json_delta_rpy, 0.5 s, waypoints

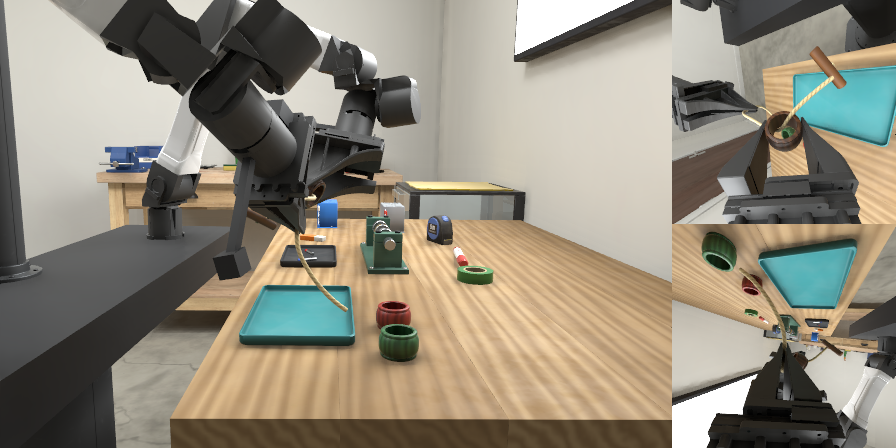R 364 -77 147, 29 81 -51, -95 31 -5, 3. L 357 49 174, -15 -70 -70, -10 71 -69, 45. Camera 440 -658 242, -6 99 -16, 100 6 1

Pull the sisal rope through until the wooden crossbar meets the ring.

{"right": {"position": {"x": -2.8, "y": -14.0, "z": -30.3}, "rotation": {"roll": -9.0, "pitch": 3.2, "yaw": 5.0}, "grip": 0.00}, "left": {"position": {"x": -3.2, "y": 9.9, "z": -48.6}, "rotation": {"roll": 7.8, "pitch": -25.2, "yaw": -24.6}, "grip": 0.55}}
